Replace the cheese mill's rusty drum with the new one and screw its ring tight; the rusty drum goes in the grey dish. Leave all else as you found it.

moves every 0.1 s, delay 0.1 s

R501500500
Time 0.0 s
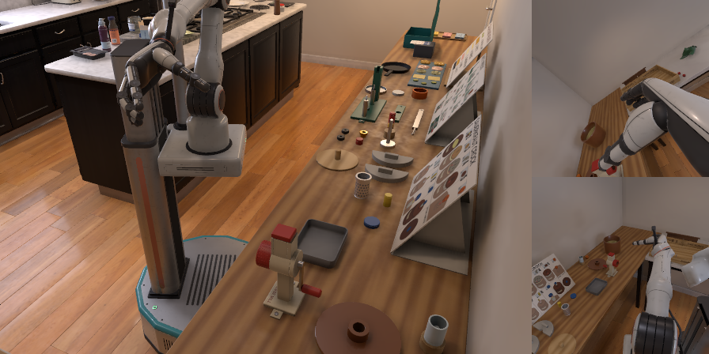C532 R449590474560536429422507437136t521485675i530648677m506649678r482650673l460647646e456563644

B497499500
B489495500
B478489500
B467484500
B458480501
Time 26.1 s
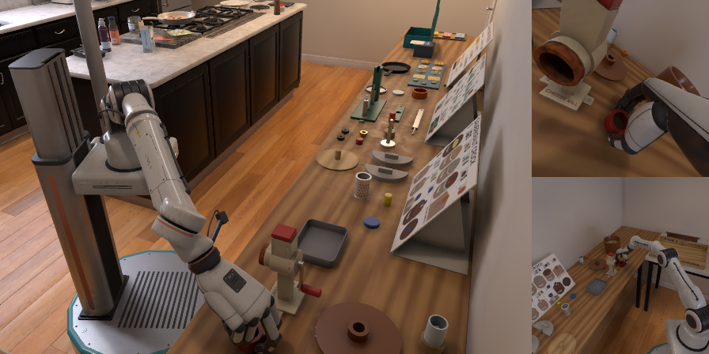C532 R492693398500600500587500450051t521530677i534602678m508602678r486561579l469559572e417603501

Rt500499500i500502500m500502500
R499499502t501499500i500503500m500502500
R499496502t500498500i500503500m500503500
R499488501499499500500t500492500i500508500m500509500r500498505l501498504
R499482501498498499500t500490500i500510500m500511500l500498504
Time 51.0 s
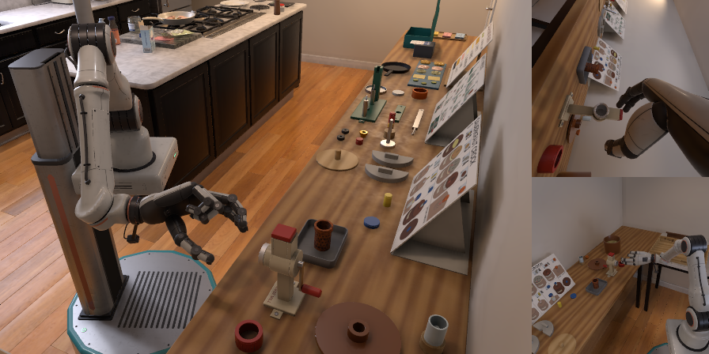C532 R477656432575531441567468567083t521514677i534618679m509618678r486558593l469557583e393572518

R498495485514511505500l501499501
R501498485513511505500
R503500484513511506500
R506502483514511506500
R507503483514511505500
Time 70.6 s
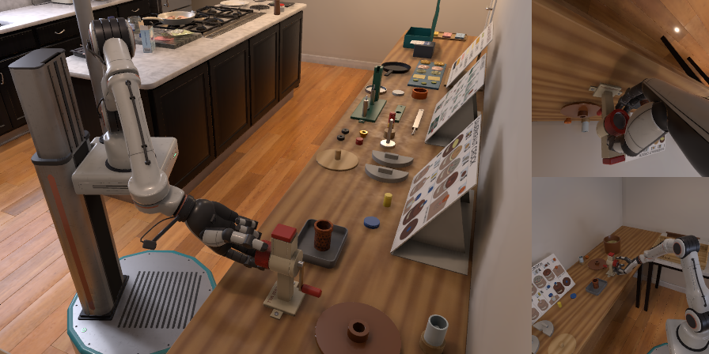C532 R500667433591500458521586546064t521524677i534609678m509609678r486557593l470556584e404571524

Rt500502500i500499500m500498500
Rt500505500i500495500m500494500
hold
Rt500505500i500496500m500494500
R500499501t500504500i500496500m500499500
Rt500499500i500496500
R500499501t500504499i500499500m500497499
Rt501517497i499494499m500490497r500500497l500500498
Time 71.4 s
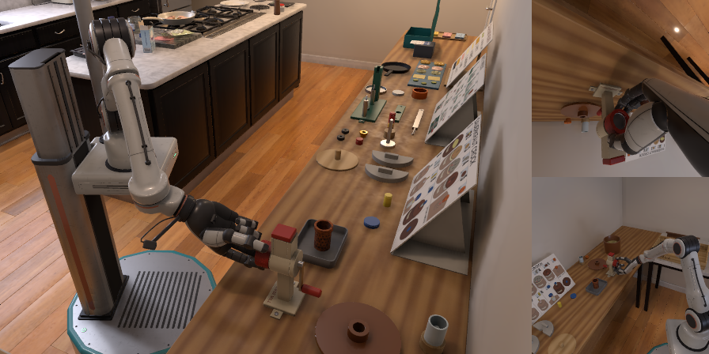C532 R500667433591500458521586546054t521528677i534603678m509604678r486557593l470556584e404571524

Rt503531493i498487497m500485495r500500496l501500496
Rt503535491i498484497m499483495r500500496
R500499502500500499500t503535490i498483496m499481494r500500496l501501496
R500499502510500495500r500500496l501501496
R500499501523500489500t503534491r500500496
R500499501534500484500r499501496l500501497
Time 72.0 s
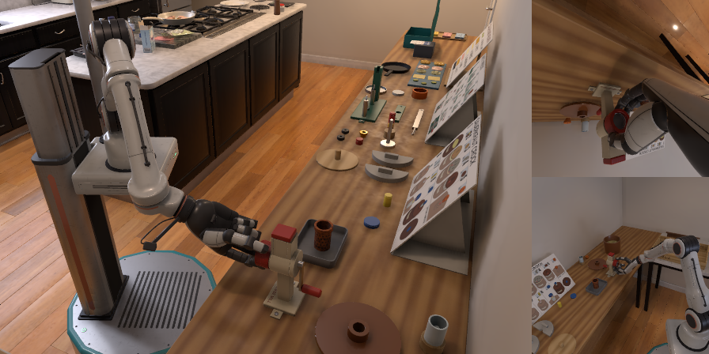C532 R500667433590500457524583551050t522531676i534602678m508602678r486557587l470557579e404572522

R500500501541500480500r499501496l500501497
R500500501546499477500
R500500501548499475500m500483495r500501497l500501497
R500500501547499474500
R500500501545500475500
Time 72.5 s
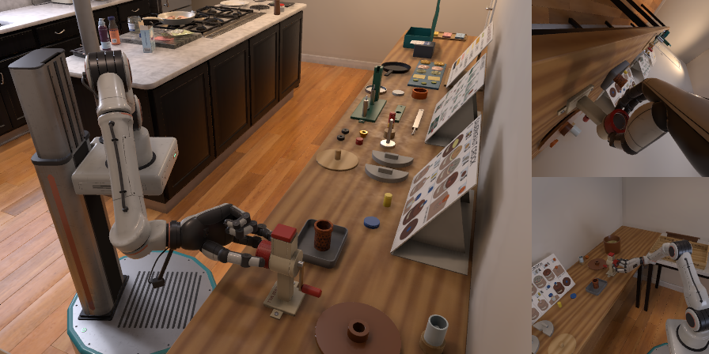C532 R500667433590503457543509590050t522530677i534602677m508601678r486558582l469558574e405588505

R500500501545500475500t502535490r499502498l500501499
R500500502544500476500
R500500502543501477500
R501500502542501477500
R501500502541501477500
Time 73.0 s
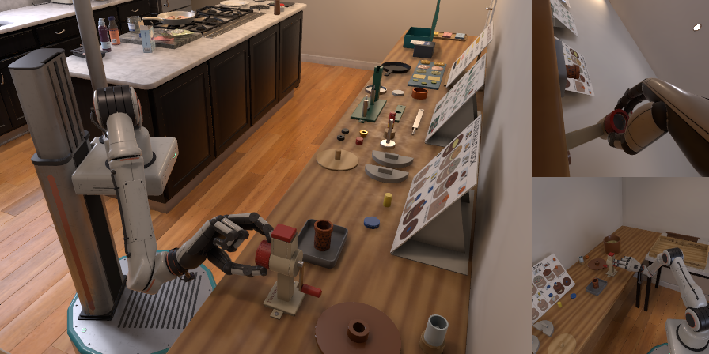C532 R500667433591502458529423557050t521530677i534602677m509601678r485560580l469560572e410605497

R501499502543501477500
R501499502546501477500
R500499502548501476500
R500499502548501476500
R500498501548501476500
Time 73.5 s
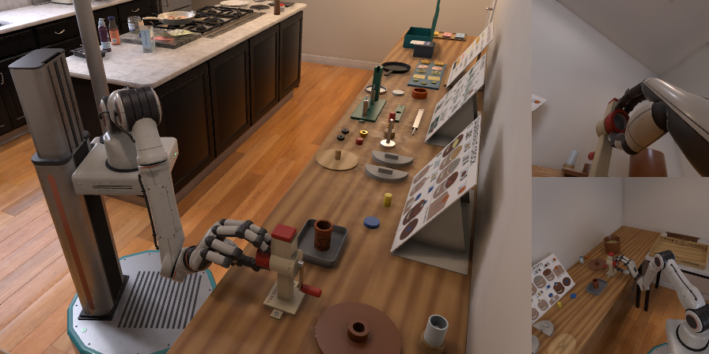C532 R500667433591501458490404476050t520530676i534602677m509602678r485560580l469560572e422606502

R500498501549501477500
R500498501546501478500
R500498501543502480500
R500498501541502482500
R500498501540501483500
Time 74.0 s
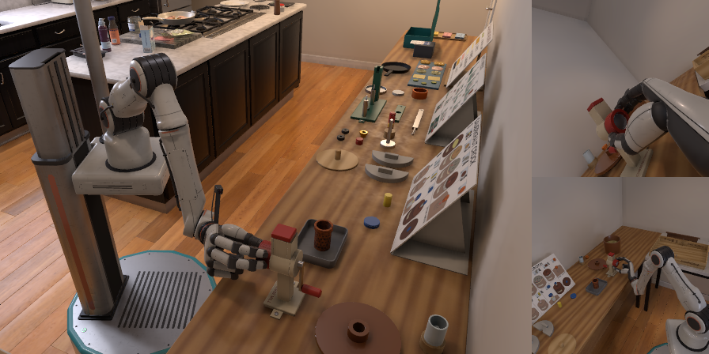C532 R501668433591499459461468414050t520531676i534602678m509602678r485560580l469560572e429589518

R500498501537501484500
R499498501532501487500
R499499501527500490500
R499499501521500493500t509534491m499480493r500502499
R499501502515500495500
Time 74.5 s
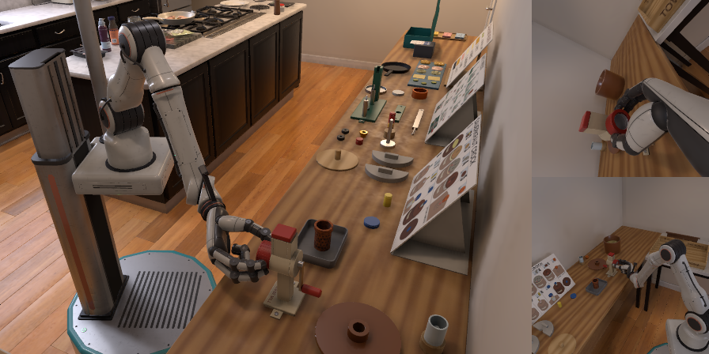C532 R501667433591498458462537415049t513532675i535601678m509604678r485560580l469560572e420573531

R499502502509500498500t518533492
hold
Rt520533491
hold
Rt513521496i497490498m499488496
R499500501501500499500t502504500i499498500m500498500
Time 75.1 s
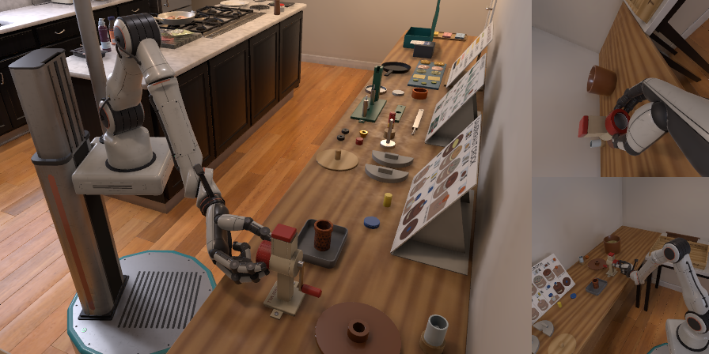C532 R501667433591500458463548421049t512532675i536601678m509603678r486561579l469560572e418570533

Rt499499500i500501500m500501500
R499499501501500500500t499499500i500501500m500502500
R500498501t499499500i500502500m500503500
Rt500498500i500502500m500503500
R499498501501500499500t503492500i499507500m500506500r500498503l501498503
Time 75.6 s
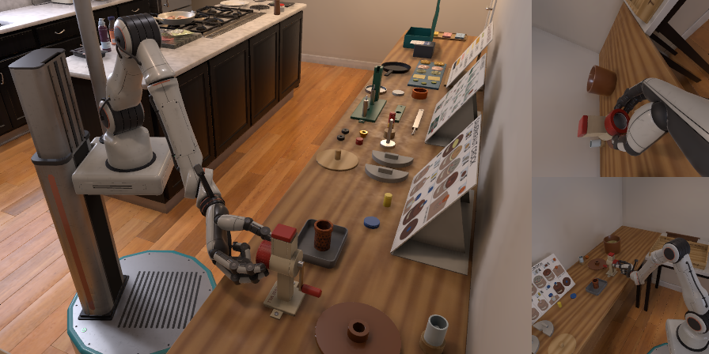C532 R501667433591500458463548421053t511530676i536604678m509605678r486561579l469560572e418571533

R496499502t507487501i498513500m500511500r500498505l500498504
R491499504500500500500t508485501i498514500m500513499r500497510l501497508
R485498507t506490501i499509500m500508499r500498508l500499505
R480496510t504495500r500500505
R475494513t502499500r500500503l501500502
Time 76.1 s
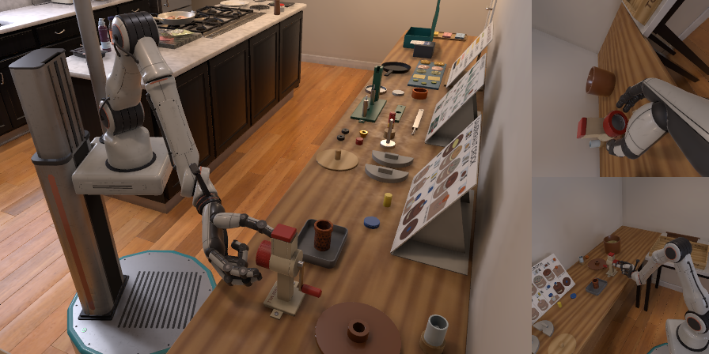C532 R497667434590500457463549421083t519514677i534619678m509619678r486558588l469556580e416569534

R472491514r500500503l501500502
R472490514l501500502
R475491512r500500502l500500502
R482493508r500499502
R490495505l500499502
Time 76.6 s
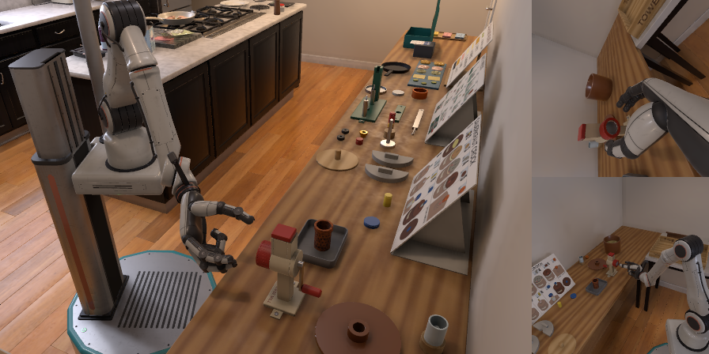C532 R483663441590500457463549421085t521513677i534619678m509619678r486558592l469557582e407563540

R496498503l501499501
R499499501l501499501
hold
hold
hold
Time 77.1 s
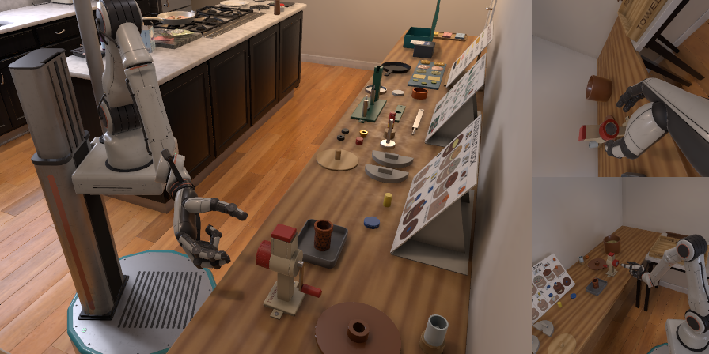C532 R480662443591500458463549421085t521513677i534619678m509619678r486557594l470555584e405562541

hold
hold
hold
hold
hold
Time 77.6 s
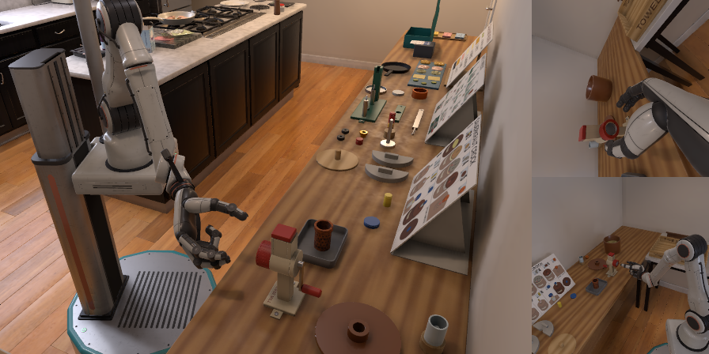C532 R480662442591500458463549421085t521513677i534619678m509619678r486557594l470555584e405562541

done
